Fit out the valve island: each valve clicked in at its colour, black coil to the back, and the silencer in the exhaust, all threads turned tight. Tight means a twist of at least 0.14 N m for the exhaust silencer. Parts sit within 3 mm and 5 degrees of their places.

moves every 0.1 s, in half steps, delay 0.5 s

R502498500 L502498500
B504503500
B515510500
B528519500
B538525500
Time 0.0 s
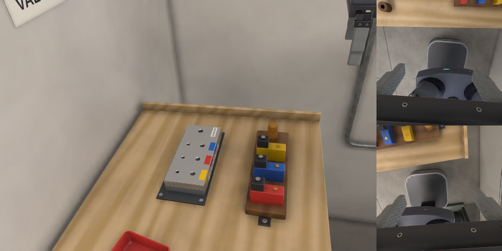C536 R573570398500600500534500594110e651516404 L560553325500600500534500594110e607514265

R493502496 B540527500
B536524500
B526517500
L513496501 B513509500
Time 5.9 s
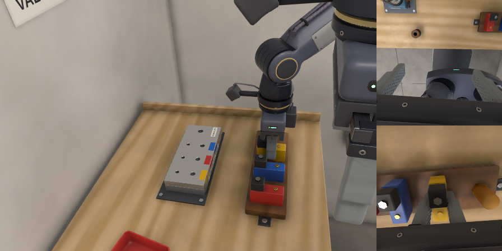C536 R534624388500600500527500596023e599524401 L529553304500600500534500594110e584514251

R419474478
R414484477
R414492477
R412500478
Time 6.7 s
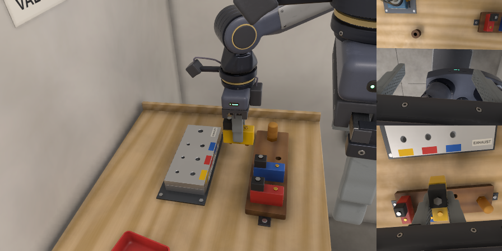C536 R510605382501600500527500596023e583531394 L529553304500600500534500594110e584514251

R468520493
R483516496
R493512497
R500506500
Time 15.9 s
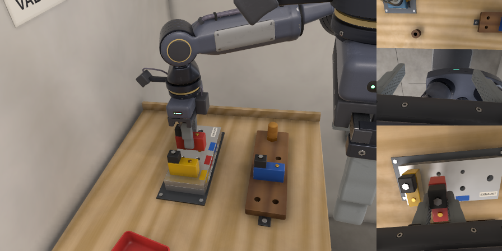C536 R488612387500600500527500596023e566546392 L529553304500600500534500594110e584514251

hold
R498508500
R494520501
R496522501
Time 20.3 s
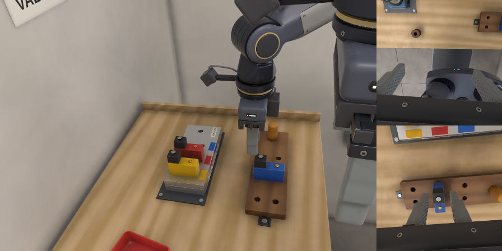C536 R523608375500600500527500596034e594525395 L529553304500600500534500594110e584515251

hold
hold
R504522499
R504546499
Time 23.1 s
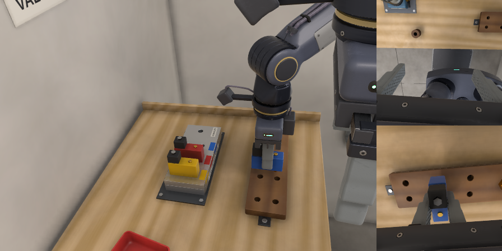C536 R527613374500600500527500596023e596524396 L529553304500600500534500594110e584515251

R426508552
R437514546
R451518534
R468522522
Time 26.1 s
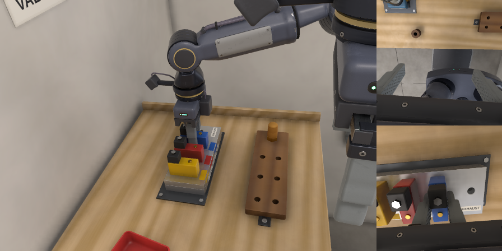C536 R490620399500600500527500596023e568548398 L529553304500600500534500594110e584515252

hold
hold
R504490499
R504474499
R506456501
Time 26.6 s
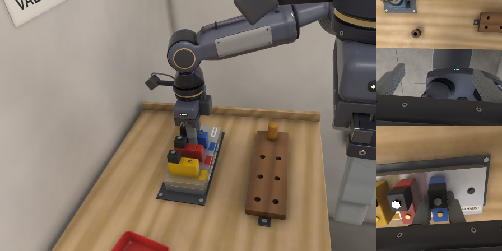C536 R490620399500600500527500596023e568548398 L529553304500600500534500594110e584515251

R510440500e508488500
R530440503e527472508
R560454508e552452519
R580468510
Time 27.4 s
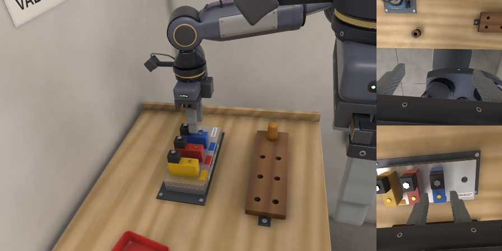C536 R493607400500600500527500596034e572543398 L529553304500600500534500594110e584515251

R589508512
R582516509
R567522507
R551526506
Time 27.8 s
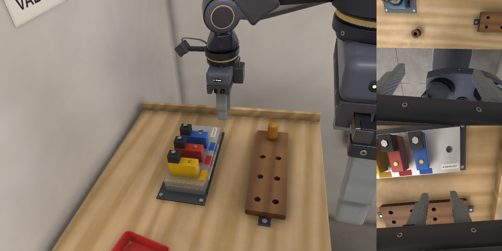C536 R514603402499600500527500596034e594528403 L529553304500600500534500594110e584515251

R530526503
R517522502
R508516500
R502508500
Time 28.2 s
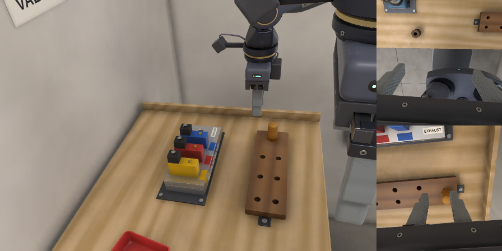C536 R533606404499600500527500596034e609522404 L530553304500600500534500594110e584515251

hold
R502498500
hold
hold
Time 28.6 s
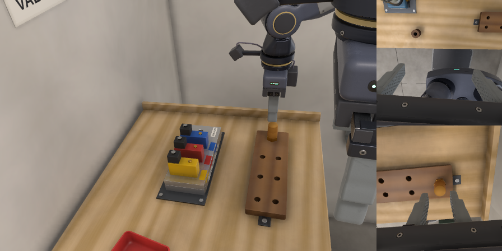C536 R538611405500600500527500596034e611521404 L529553304500600500534500594110e584515251

R502518500
R502536500
R502546500
R501544498
R502534500
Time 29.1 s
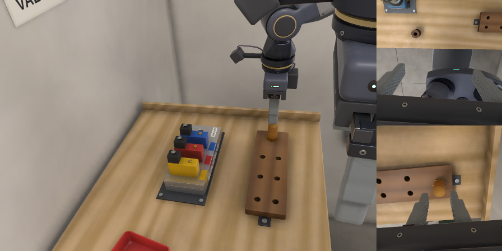C536 R538612405500600500527500596034e610522404 L529553304500600500534500594110e584515251

R504522499
R502510500
R502502500
hold
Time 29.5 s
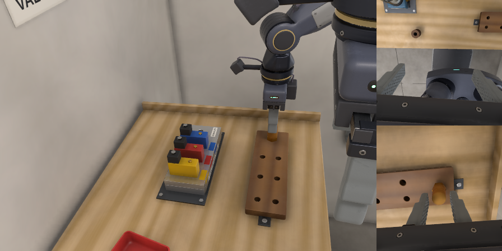C536 R538621405500600500527500596034e607523405 L529553304500600500534500594110e584515251

hold
R502498500502500500466
hold
R501500498500500500500
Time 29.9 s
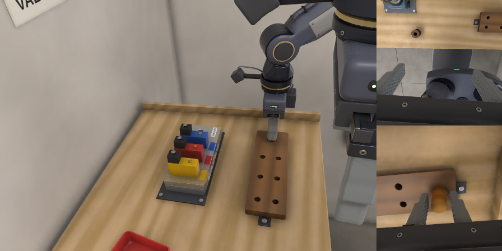C536 R539624405500600500527500596034e605524406 L529553304500600500534500594110e584515251

hold
hold
hold
R500496500
R500482500
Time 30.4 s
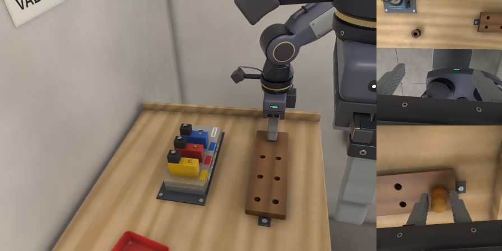C536 R539624405500600501527499596029e605524406 L529553304500600500534500594110e584515251

R500464500
R488448501
R470442503
R447452509
R427466511
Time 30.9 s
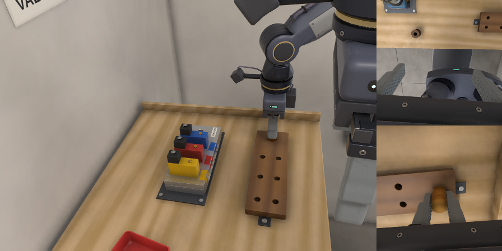C536 R538623405500600500527500596023e606524406 L529553304500600500534500594110e584515251

R416480512
R413490513
R415496514
R417500514
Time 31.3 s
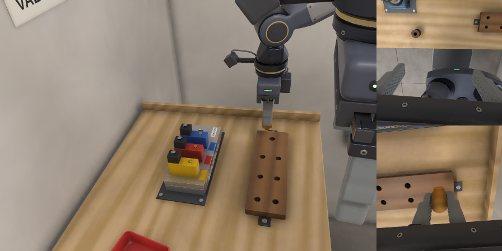C536 R532612406500600500527500596023e604524405 L530553304500600500534500594110e584515251

R427504511
R437506511
R453506509
R468506505
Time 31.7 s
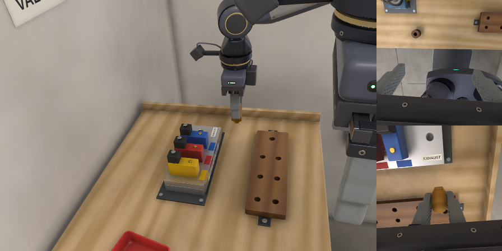C536 R512609410501600500527500596023e588532405 L529553304500600500534500594110e584515251

R482506502
R494506501
hold
R502500500
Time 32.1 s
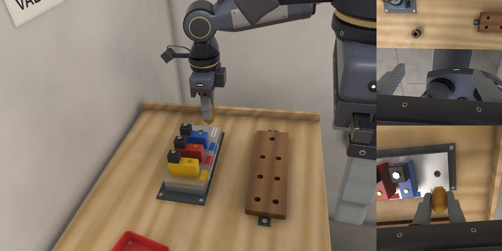C536 R498611412501600500527500596023e575542403 L529553304500600500534500594110e584515251

hold
hold
R498510500
R495520503
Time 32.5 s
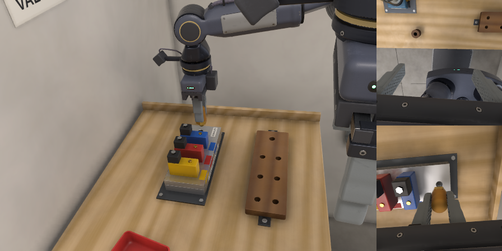C536 R495612412500600500527500596023e573545402 L529553304500600500534500594110e584515251

R495522503
R500516500
R502512500
R502510500
R502506500
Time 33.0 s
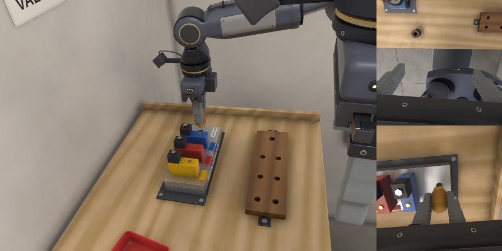C536 R494615413500600500527500596023e572546403 L529553304500600500534500594110e584515251

hold
hold
R502504500498544500500
R502504500498590500500e497500495
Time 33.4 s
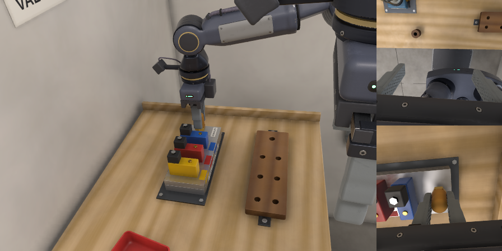C536 R494618413500600501527499596023e571547403 L529553304500600500534500594110e584515251

R502504500500606500500
R502502500500608500500
R502502500500606502500
R502502500500608502500
R502502500500608500500
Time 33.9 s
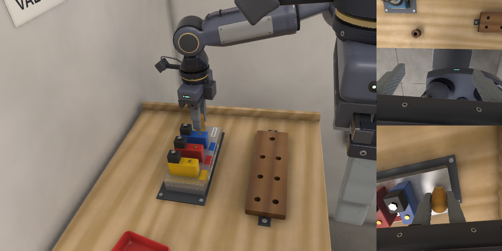C536 R494618413500600500556500583023e571547402 L529553304500600500534500594110e584515251

R502502500500608500500
R502502500500606502500
R502502500500608500500
R502502500500608500500e495500489
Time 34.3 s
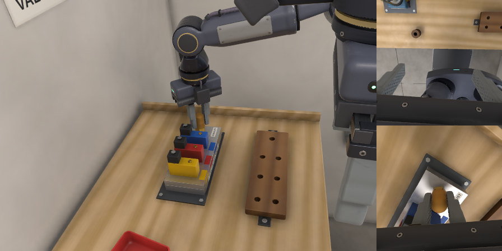C536 R494618413500600500599500516023e570546398 L529553304500600500534500594110e584515251

R502502500500608502500
R502502500500604500500
R502502500502600500500
R502502500502564500500
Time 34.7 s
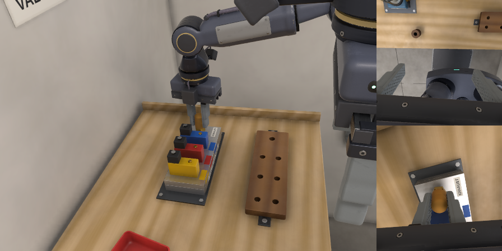C536 R494618413500600500586500449023e569545395 L529553304500600500534500594110e584515251

R502502500500522500500
hold
hold
R504502499502500500511
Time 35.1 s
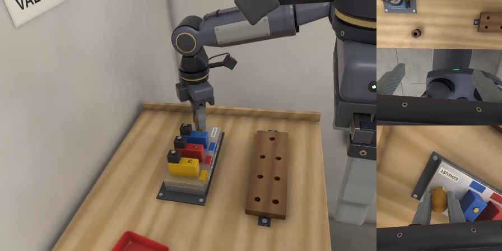C536 R494618413500600500514500401023e568544391 L529553304500600500534500594110e584514251

hold
hold
hold
hold
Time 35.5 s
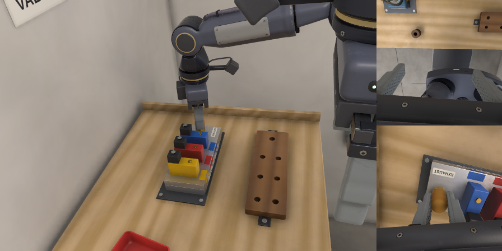C536 R494618413500600500504500400023e568544391 L529553304500600500534500594110e584514251

hold
R502496500500492500500
R500496500500476500500
R500496500500450500500
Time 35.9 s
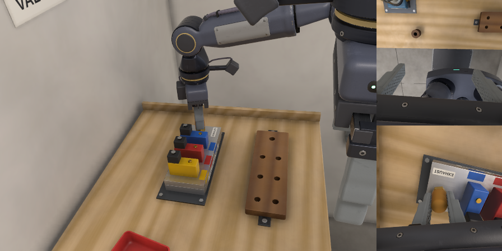C536 R494619413500600500504500400034e568544391 L529553304500600500534500594110e584514251

R502496500500422500500
R502498500498404500500
R502498500498396500500
R502498500500396500500
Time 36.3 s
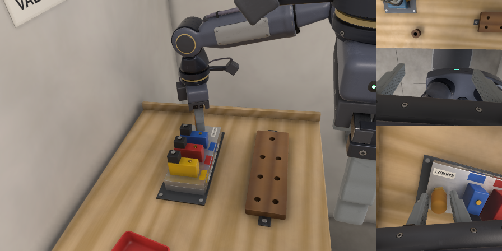C536 R494618413500600500509500400034e568544391 L529553304500600500534500594110e584514251

R502498500500396500500
R502500500500396500500
R502500500500398500500
R504500499500398500500
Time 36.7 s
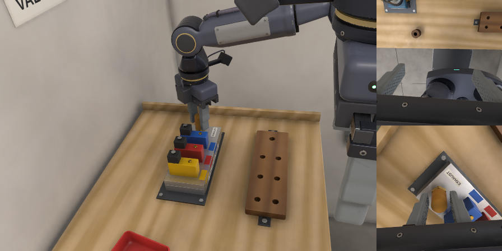C536 R494618413500600500572500431034e569545394 L529553304500600500534500594110e584514251

R502498500500396500500
R502498500500398500500e503512522
R502498500500396500500
R502498500500396500500
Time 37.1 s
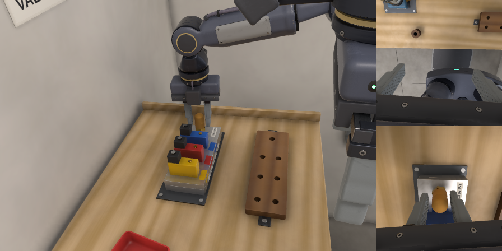C536 R494618413500600500600500503034e570545398 L529553304500600500534500594110e584514251

R502498500500394500500
R502500500500398500500
R502500500500396500500
R502498500500396500500
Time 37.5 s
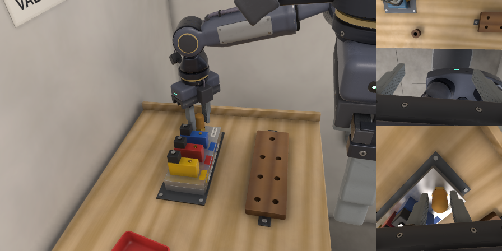C536 R494618413500600500569500573034e571547402 L529553304500600500534500594110e584515251

R502498500500396500500
R502498500500398500500
R502500500500398500500
R502500500500396500500
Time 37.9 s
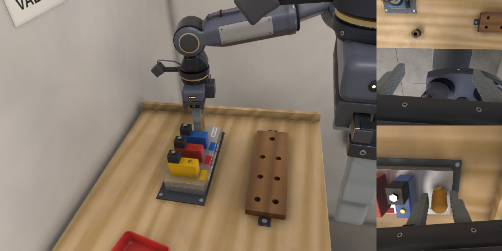C536 R494618413500600500496500600034e571548405 L529553304500600500534500594110e584515251

R502498500500396500500
R502498500500396500500
R504498499500398500500
R504498499500396500500e500514516
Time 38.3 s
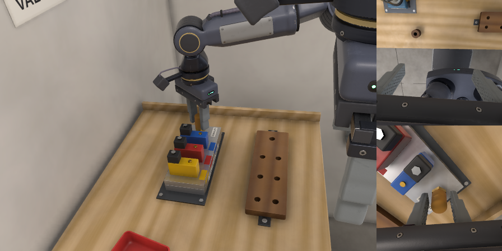C536 R494618413500600500426500568034e572550407 L529553304500600500534500594110e584515251

R502498500500398500500
R500500500500394500500
R501498498500394500500
R502498500500420502500
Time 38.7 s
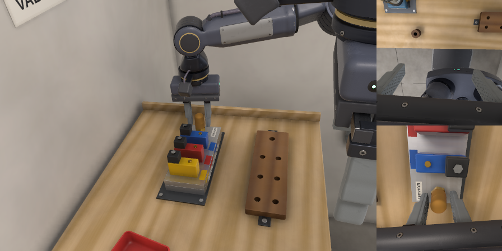C536 R494618413500600500400500494034e572552410 L529553304500600500534500594110e584515251

R502498500500462502500
R502498500
hold
hold
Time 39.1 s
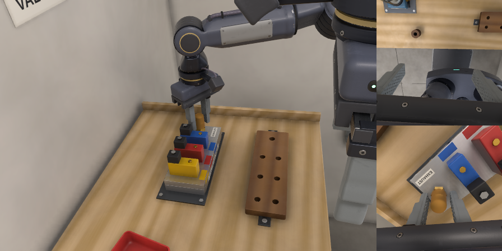C536 R494618413501600500427500432034e572554412 L529553304500600500534500594110e584514251

R502498500500500500466
hold
hold
hold
hold
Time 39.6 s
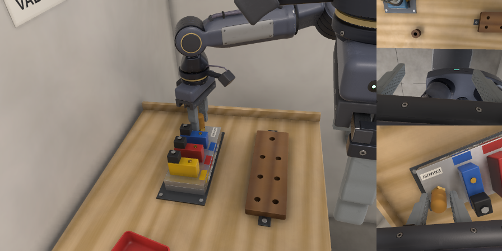C536 R494618413500600500448500415034e572554413 L529553304500600500534500594110e584514251

hold
R502498500500524500500
R502498500500568500500
R502498500500598500500
R502498500500604500500
R501498498500608500500
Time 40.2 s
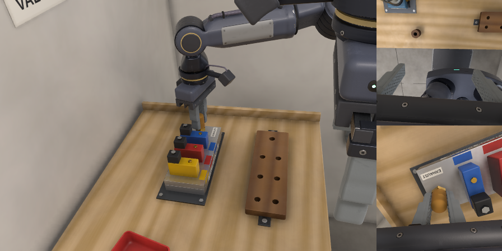C536 R494618413500600500448500415023e572555413 L529553304500600500534500594110e584514251

R501498498500606500500
R501498498500608500500e498498492
R501498498500606500500
R501498498500606500500
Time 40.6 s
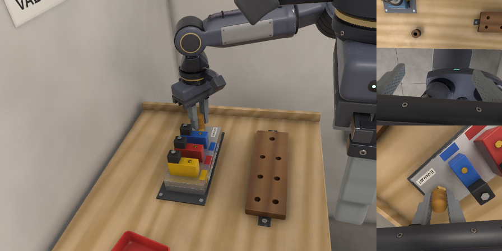C536 R494618413500600500411500454023e572553411 L529553304500600500534500594110e584514251

R501498498500606500500
R501498498500606500500
R502498500500604500500
R500498500500608500500
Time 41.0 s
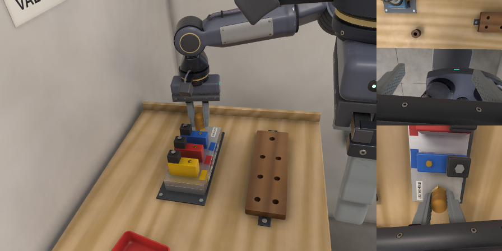C536 R494618413500600500403500523023e572551409 L529553304500600500534500594110e584515251

R500498500502608500500
R500498500502608500500
R500500500500606502500
R500500500502608501500
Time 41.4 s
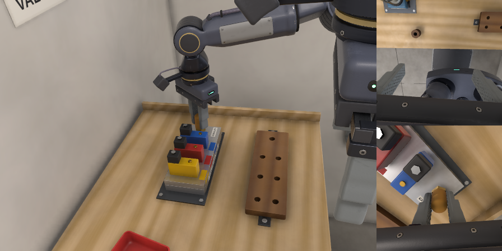C536 R494618413500600500449500586023e572549407 L529553304500600500534500594110e584515251

R500500500502606500500
R500500500502606500500e496500491
R500500500502606500500
R502500500500606500500
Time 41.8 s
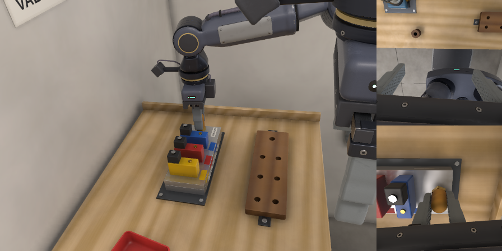C536 R494618413501600500538500593023e571547402 L529553304500600500534500594110e584515251

R502500500502606500500
R502500500502604500500
R502500500500606500500
R502500500500606500500
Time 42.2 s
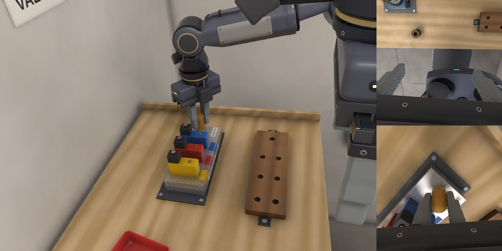C536 R494618413500600500593500536023e570546400 L529553304500600500534500594110e584514251

R502500500500608500500
R502500500500608500500
R502500500500608500500
R502500500500582500500
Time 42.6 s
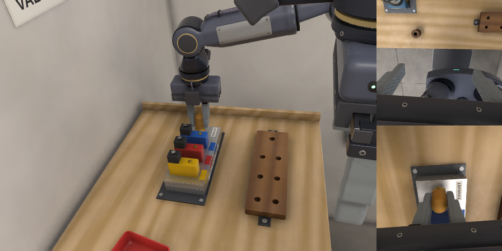C536 R494618413500600500591500458023e569545396 L529553304500600500534500594110e584514251

R502500500500536500500
R502498500500510500500
hold
hold
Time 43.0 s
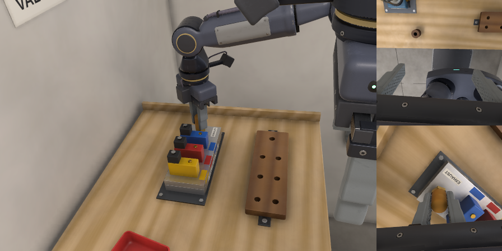C536 R494618413500600500540500408023e568544393 L529553304500600500534500594110e584514251

R502498500500498500511
hold
R502498500500500500500
hold
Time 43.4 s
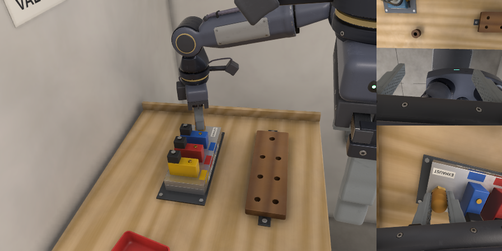C536 R494618413500600500504500400023e568544391 L529553304500600500534500594110e584514251

R502500500500476500500
R502500500500432500500
R502498500500404500500
R502498500500396500500
R502498501500392500500
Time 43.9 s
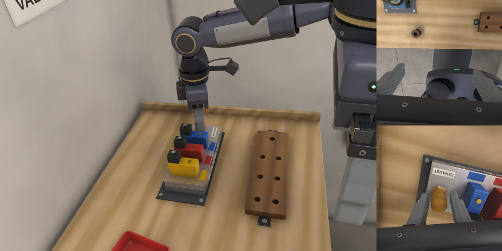C536 R494618413500600500504500400034e568544391 L529553304500600500534500594110e584514251

R502498501500394500500
R502498500500394500500
R504500499500392500500e506508523
R504500499500392500500
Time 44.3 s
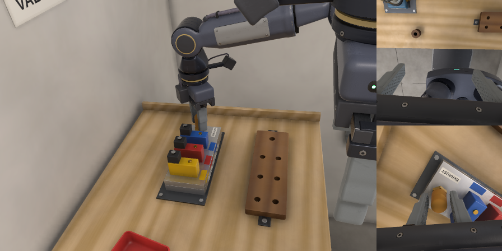C536 R494618413500600500555500416034e568545394 L529553304500600500534500594110e584514251

R502498500500394500500
R502498500500392500500
R502498500500394500500
R502498500500392500500
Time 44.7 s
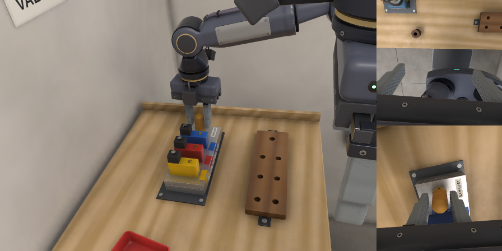C536 R494618413500600500598500482034e570545398 L529553304500600500534500594110e584515251

R502498500500396500500
R502500500500394498500
R502500500500392498500
R502498500500394500500
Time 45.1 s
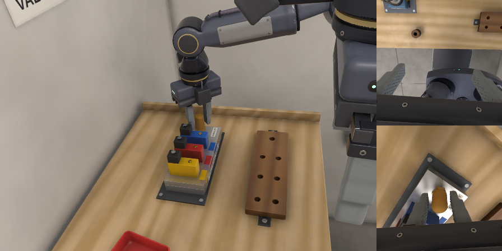C536 R494618413500600501580500560034e571547401 L529553304500600500534500594110e584515251

R502498500500394500500
R502498500500394500500
R501500498500394500500
R502500500500394500500e503514520
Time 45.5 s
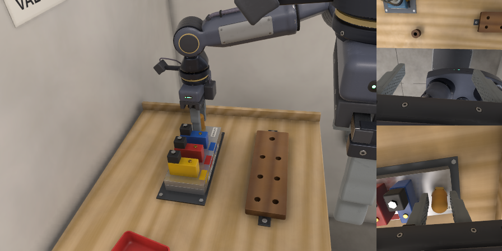C536 R494619413501600500512500599034e571549404 L529553304500600500534500594110e584515251

R502498501500394500500
R502498500500394500500
R501498498500394500500
R502498500500392500500
